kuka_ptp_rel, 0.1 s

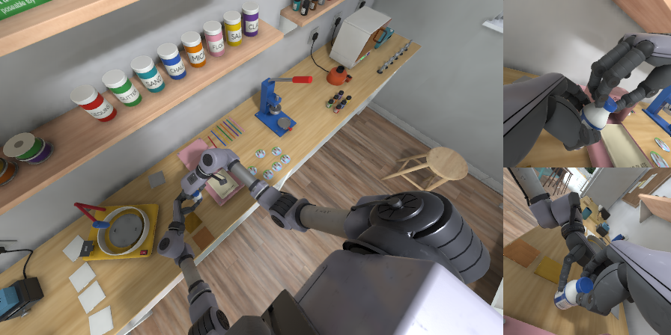R joints 20 -7 71 -140 81 93, 504 14 959, 10 16 -98, 9 98 17, 25, tips 15 27 124, 22 67 125, 5 67 125, -12 43 56, -28 40 50. L joints 6 -2 57 -87 43 135, 511 28 913, 8 -89 -44, -99 -3 -13, 36, tips 16 -20 124, 23 -72 125, 5 -71 125, -13 -67 121, -35 -78 109. Torso joints 682. Base. Camera 202 -39 1691, 28 -26 -92, -68 -73 0

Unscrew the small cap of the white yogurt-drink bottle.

R: PTP_REL {A1 2.42, A2 -0.04, A3 -3.17, A4 -0.44, A5 3.26, A6 -5.39}
R: GRIP(9.9)
R: SET_thumb({thumb_x -1.0, thumb_y -1.1, thumb_z 2.0})
R: SET_index({index_x 0.0, index_y 1.0, index_z 1.0})
R: SET_middle({middle_x 0.0, middle_y 1.0, middle_z 1.0})
L: PTP_REL {A1 1.78, A2 0.71, A3 -2.02, A4 -1.35, A5 2.90, A6 0.43}
L: GRIP(21.1)
L: SET_thumb({thumb_x -0.1, thumb_y 2.0, thumb_z 1.0})
